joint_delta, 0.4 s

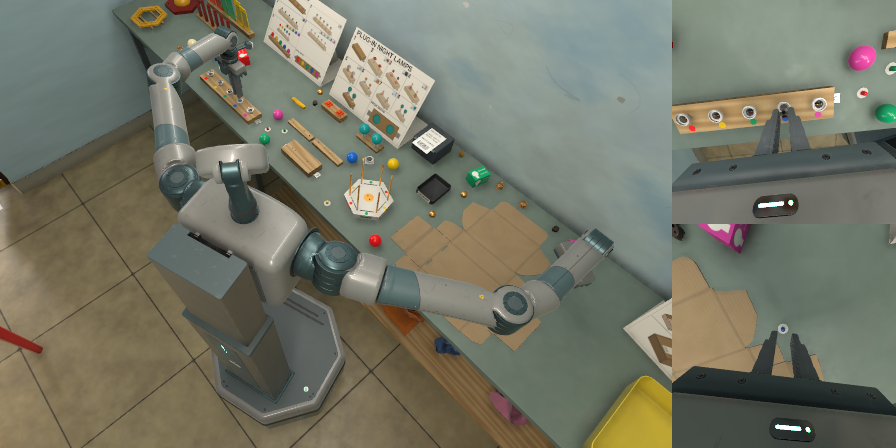R joints 73 77 -73 57 -93 88 27, 500 -799 74, 0 0 -100, -74 -68 0, 25. L joints 94 52 -107 55 100 -81 -15, 695 582 77, 0 0 -100, -29 -96 0, 15. Torso joints 640. Base. Camera -340 -473 1364, 45 25 -85, 50 -87 1

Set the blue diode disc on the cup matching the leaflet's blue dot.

R485498497499506483501500 L495500501499500505499485
